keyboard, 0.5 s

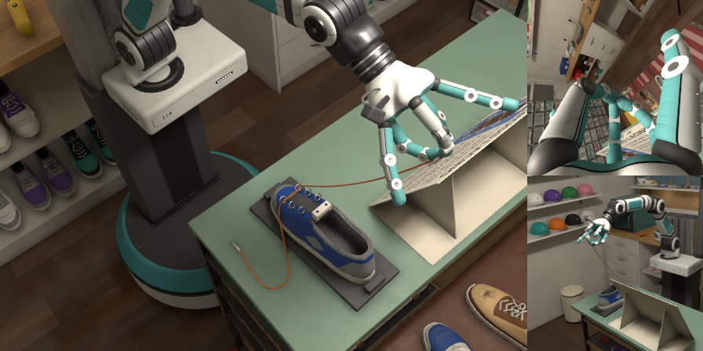R 204 656 490, 60 54 -59, -6 77 64, 2, tips 0 -8 134, 94 -30 143, 7 8 134, -6 7 134, -100 -32 140. Base. Camera 1114, -7 81 58, 100 8 0

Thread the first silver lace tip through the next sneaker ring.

> a64 r3 s61 e7 l1 x2
